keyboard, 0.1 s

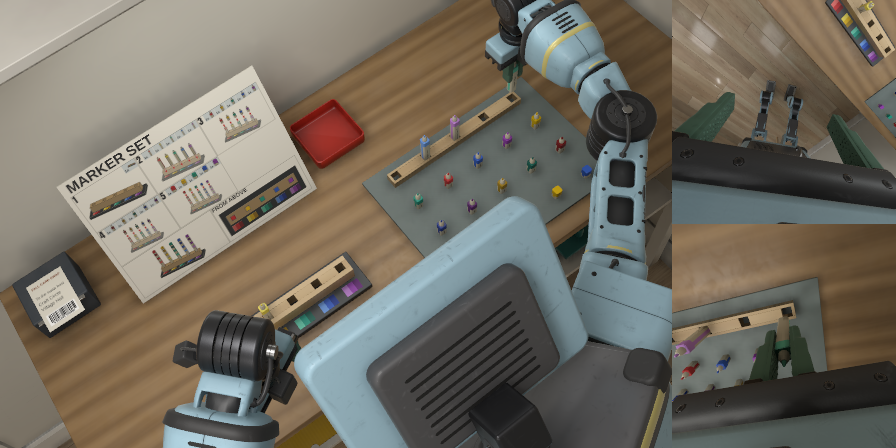R 177 1365 1028, -1 100 1, 83 0 56, 14. L -221 1058 301, 0 100 0, 44 0 90, 110. Base. Camera 1481, -11 88 46, 99 13 0

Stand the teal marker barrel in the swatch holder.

R> a11 r17 s11 x14
